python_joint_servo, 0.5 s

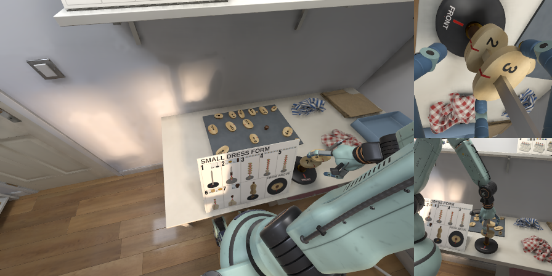R joints 72 15 129 45 34 -102, 182 -359 171, 31 -3 -95, 94 -12 31, 95, tips 0 -54 147, 50 26 147, -50 25 147. Torso joints 285. Base. Camera 42 194 725, 55 -13 -82, -22 -97 0
arm.servo_j([1.253, 0.266, 2.248, 0.787, 0.595, -1.780])
arm.gripper.move(0.095)
arm.move_thumb(0.000, -0.054, 0.147)
arm.move_index(0.050, 0.026, 0.147)
arm.move_middle(-0.050, 0.025, 0.147)
torso.move(0.285)
base.move(0.000, 0.000, 0.000)

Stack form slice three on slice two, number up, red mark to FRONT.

arm.servo_j([1.224, 0.380, 2.264, 0.922, 0.488, -1.922])
arm.gripper.move(0.080)
arm.move_index(0.043, 0.025, 0.147)
arm.move_middle(-0.042, 0.024, 0.147)
